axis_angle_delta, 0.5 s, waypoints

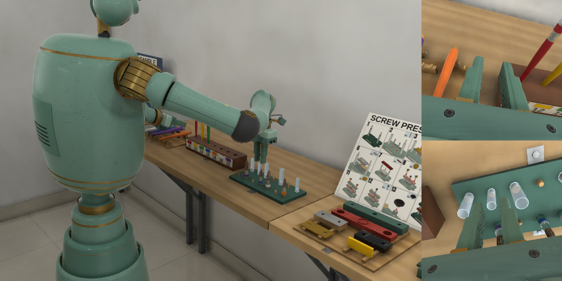R 516 -275 73, 0 0 -100, 1 -100 0, 20. L 471 164 106, 93 1 -37, 1 -100 0, 22. Base. Camera -523 -1304 647, 58 74 -33, 79 -62 1

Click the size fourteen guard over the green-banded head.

right position: -0.1 0.0 -2.4; rotation: 0.22 0.05 0.97 0.3
left position: 0.0 0.0 0.0; rotation: -0.36 0.93 -0.01 0.4
base: 0.0 0.1 0.0
